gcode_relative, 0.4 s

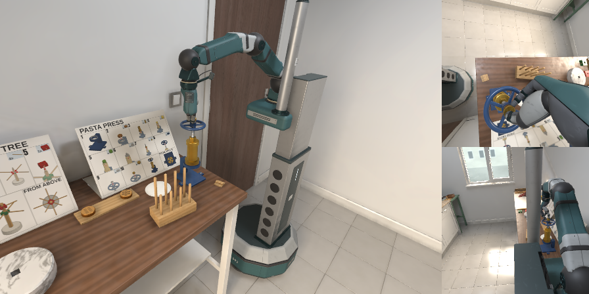R 116 595 1178, 41 -45 -80, -54 59 -60, 5, tips 15 34 124, 16 62 126, 7 44 66. Base. Camera -586 1224 1528, 58 -68 -45, -73 -68 8

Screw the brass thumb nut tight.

G91 G1 X4.4 Y1.0 Z-0.8 A-0.2 B-0.3 C-48.8 S0.0
M100 (middle) 0.1 0.0 1.1
